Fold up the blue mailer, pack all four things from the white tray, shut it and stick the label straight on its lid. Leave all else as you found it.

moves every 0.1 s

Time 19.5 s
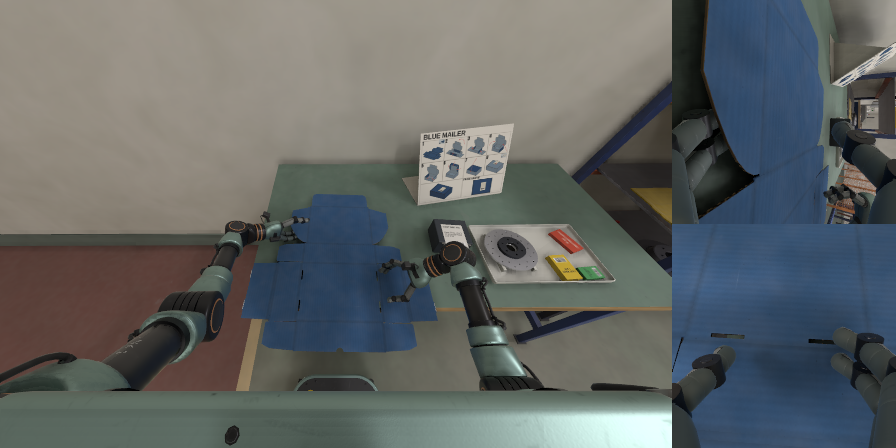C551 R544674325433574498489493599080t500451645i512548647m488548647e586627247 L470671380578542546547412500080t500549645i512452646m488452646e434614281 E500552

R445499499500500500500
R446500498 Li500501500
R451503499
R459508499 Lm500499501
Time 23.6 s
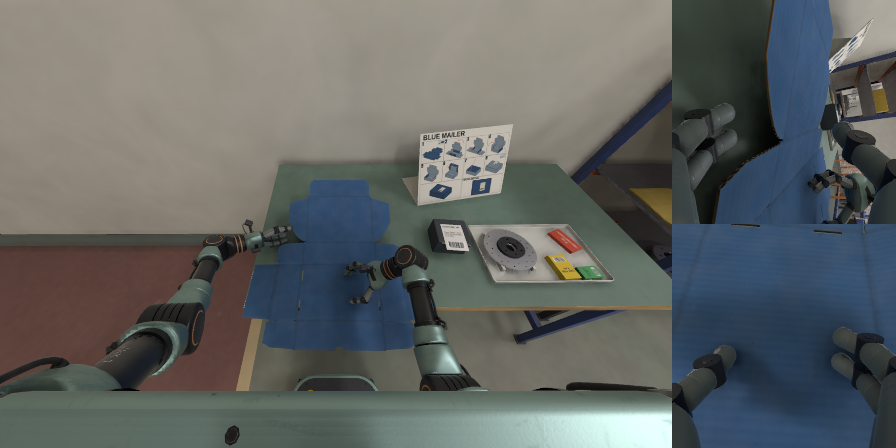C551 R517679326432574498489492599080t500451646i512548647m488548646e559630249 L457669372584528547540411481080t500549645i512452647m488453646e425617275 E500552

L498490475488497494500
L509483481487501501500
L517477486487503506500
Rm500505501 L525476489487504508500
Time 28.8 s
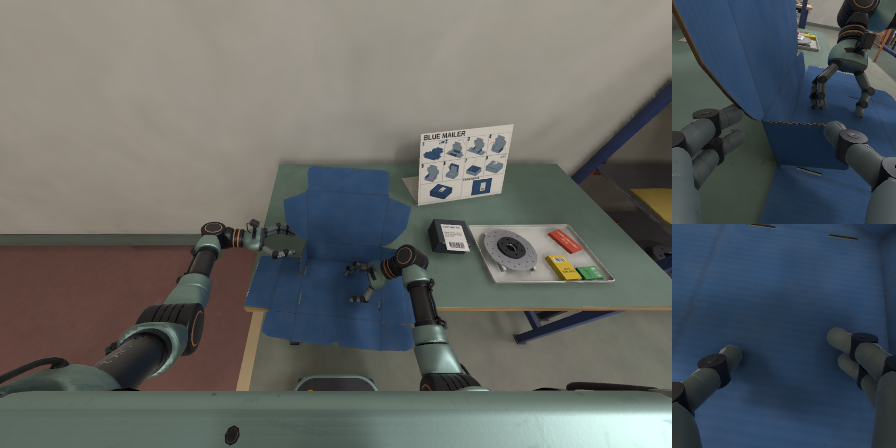C551 R518680327433574498490493599076t500456645i512544647m488554646e560630248 L466657354596525509510495401066t500542645i512460647m488459647e426616276 E500552

Ri500503500 L503504487523513502500i500506500
Rt500497500m500494500 L503509488523512501500
L503511490523512500500i500504500
Ri500502500 L507515490522510500500
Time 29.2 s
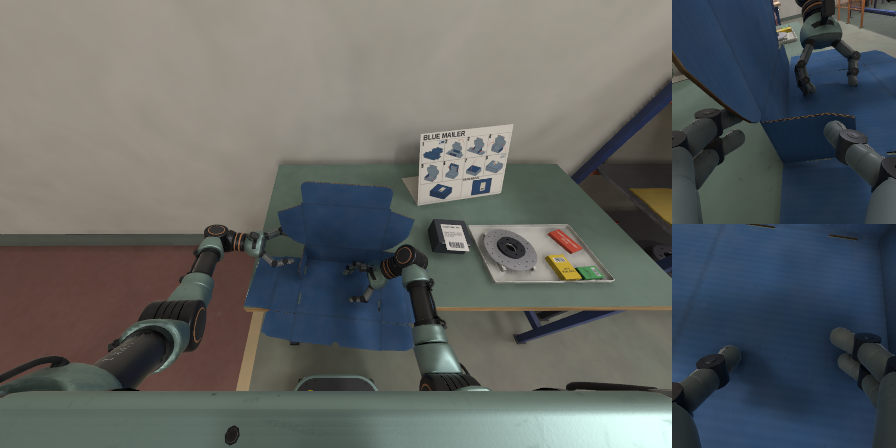C551 R518680327432574498490493599077t500455645i512546647m488553646e559629249 L467660350597525501494529404065t500542645i512461647m488459647e427615277 E500552

Rt500497501 L513520490519507500500
Rt500497501m500495501 L517522490514504499500i500503499
L517519493507501499500
L517516494503499499500
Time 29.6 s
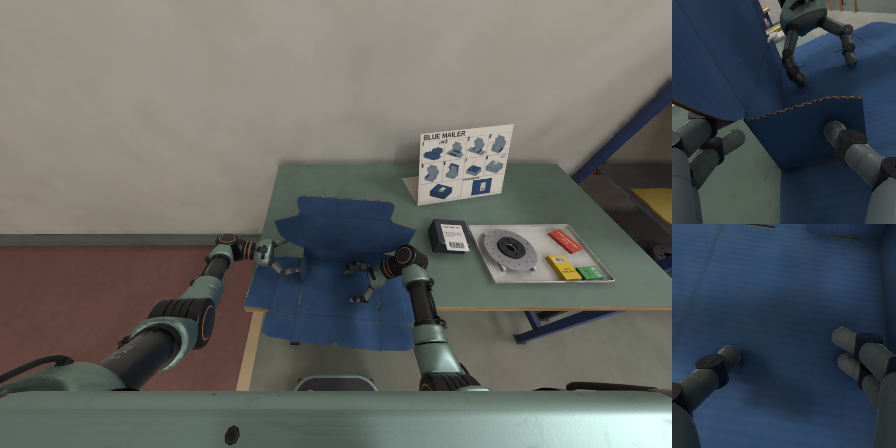C551 R518680327432574498490493599078t500455645i512547647m488553646e559629249 L474668347597523501490545411068t500542645i512455646m488459647e430616278 E500552

L517515495500497500500
L517513495499497501500i500509500
L518512495499496502500i500510500
L518512496500495503500i500511500
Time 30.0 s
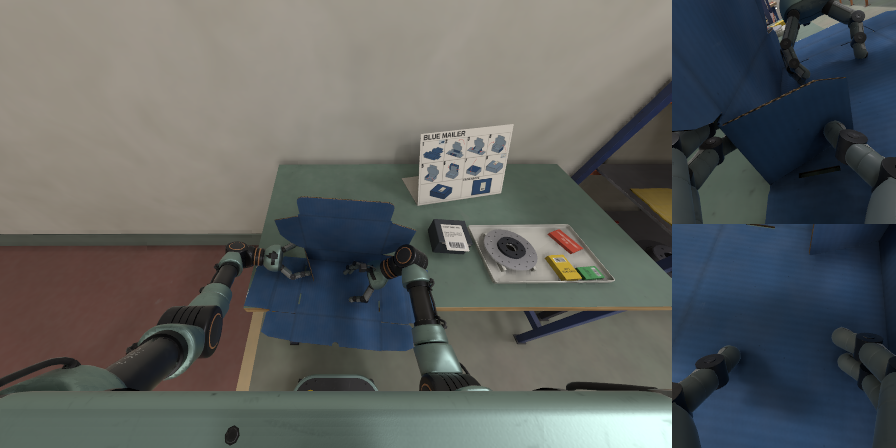C551 R517680327432574498490493599078t500455645i512547647m488553646e559629248 L480673346597524505494545411068t500542645i512455646m488459647e434618275 E500552

L518512496500495504500i500512500
L515511497499495504500i500512500
L511512497498496503500i500512500
L507513497496497503500i500512499
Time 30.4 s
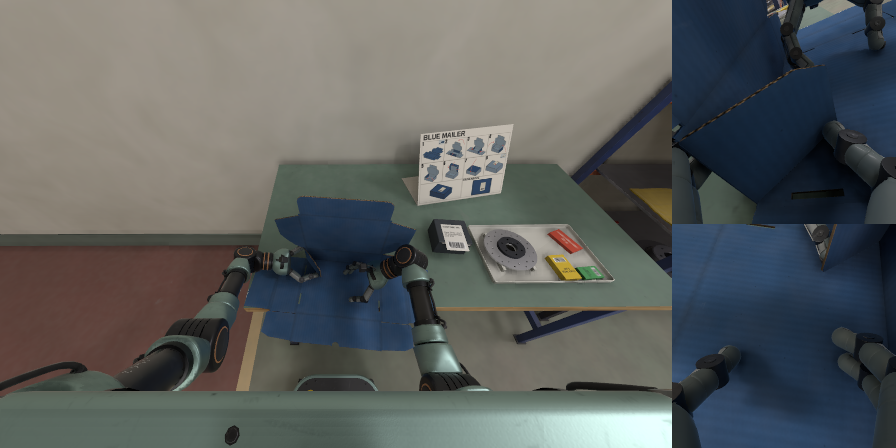C551 R517680327432574498490493599078t500455645i512547647m488554646e559630249 L486677346595528512499543410066t500541645i512456647m488459647e438622271 E500552

Rt500496501 L504515497495498502500i500513499
L503516497496499502500i500514499
L503515497t500504501
Lt500506502i500515499
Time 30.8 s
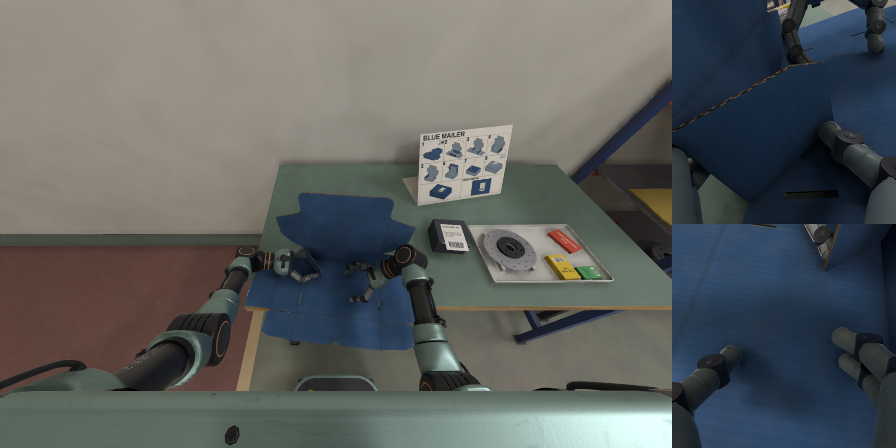C551 R518680327433574498489493599077t500456645i512547647m488554646e559629250 L487678347595529510499537407063t500538644i512456647m488459647e438621274 E500552

Lt500507502i500516499
Lt500508502i500517499
R500512495500499499500 L502514496502497502500t500509502
R499512494500497499500 L500514492502495502500t500510502i500518499
R499512492500496500500 L499514487502494502500t500511502i500518498
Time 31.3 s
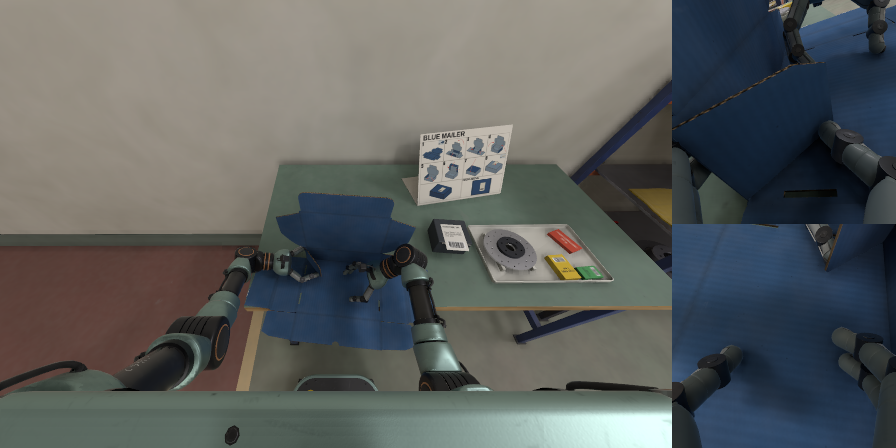C551 R518680327433574497488493599077t500457645i512547647m488554646e559629250 L486678346595529511500537407063t500538645i512456647m488459647e438622271 E500552

R499512490500495500500 L497514484502494502500
R498512489500495499500 L496514482502494501500t500514501i500521497
R498512489500495499500 L496514481502494501500t500515501i500522497
R498512491500496499500 L496513483502494501500t500516501
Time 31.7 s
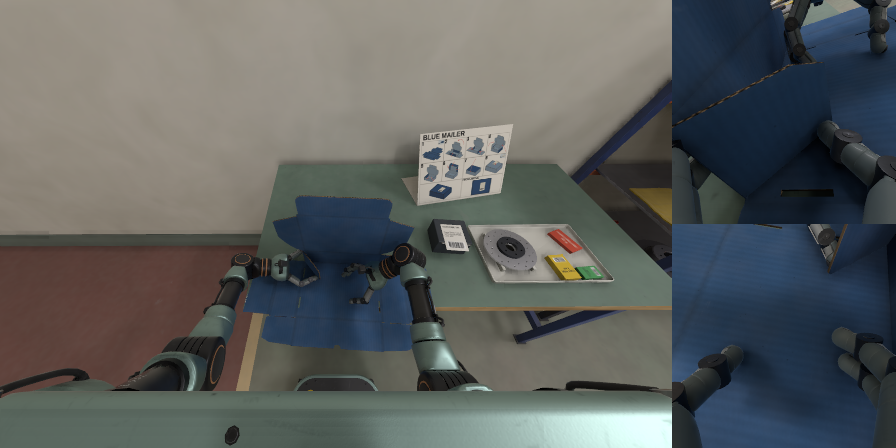C551 R517680325433574492481493598076t500457645i512547647m488554646e558629250 L485678342594529517506537407063t500537645i512455647m488459646e437625262 E500552

Lt500517501i500523497
R499512494 Lt500518501i500523496
Lt500519500i500524496
Lt500520500i500524495
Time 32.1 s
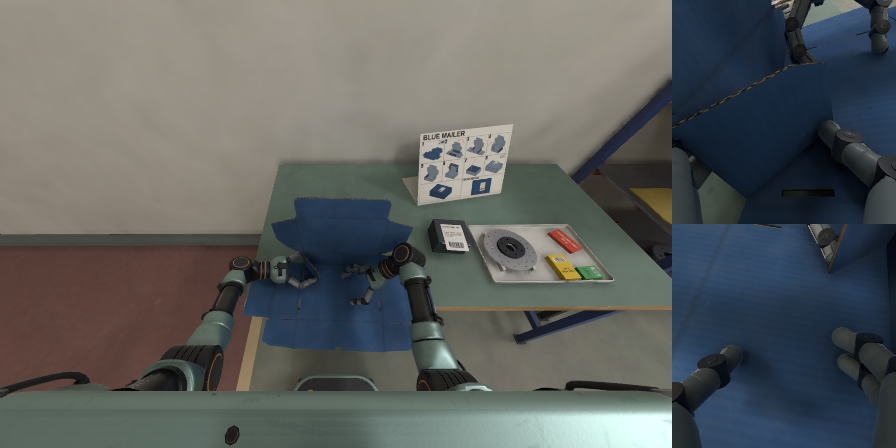C551 R517680324433574491480493598076t500457645i512547647m488553646e558629250 L484678341594529519508537407063t500538645i512456647m488459646e436626259 E500552

L499512493t500521500i500525495
L499508495501499501500t500521500
L500504498501501501500t500521500i500524495
L502502501501502500500i500522495
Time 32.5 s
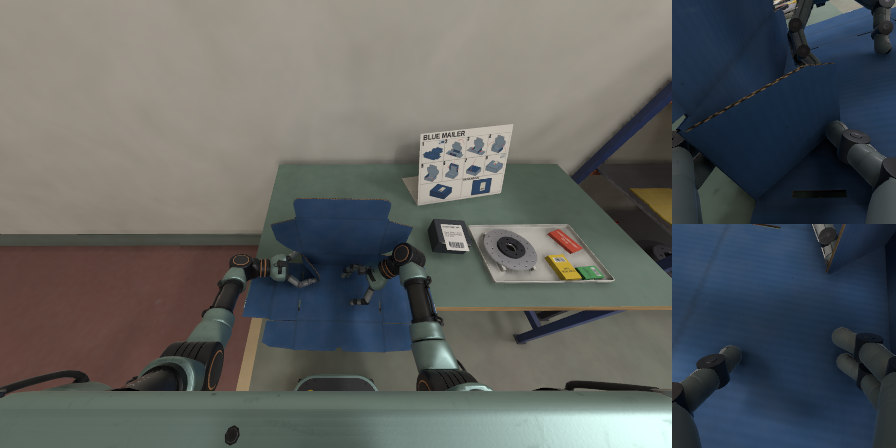C551 R517680324433574491479493597077t500456645i512547647m488552646e558629250 L484677343594529518506536407067t500545646i512464646m488459646e436626261 E500552

L505502503502504500500t500506501i500511499m500505500
L509503504502506501500t500487499i500506500m500512499
L510505504503506502500t500475497i500507500m500517498
L508508504503504501500t500482498i500508499m500511498
